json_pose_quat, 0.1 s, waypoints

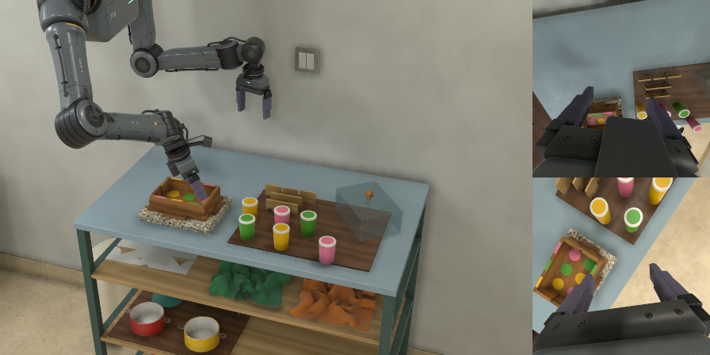R 321 -133 190, 28 19 -94, 57 -82 0, 94. L 410 241 277, 0 -1 -100, 90 -43 1, 94. Base. Camera 906 -1906 1288, -18 85 -50, 98 21 0
{"right": {"position": [0.321, -0.133, 0.190], "rotation": [0.051, -0.939, -0.296, -0.165], "gripper": 0.094}, "left": {"position": [0.410, 0.241, 0.277], "rotation": [0.006, 0.844, 0.536, -0.002], "gripper": 0.094}, "base": [0.000, 0.000, 0.000]}

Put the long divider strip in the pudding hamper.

{"right": {"rotation": [0.050, -0.940, -0.294, -0.165]}, "base": [0.016, -0.049, 0.174]}
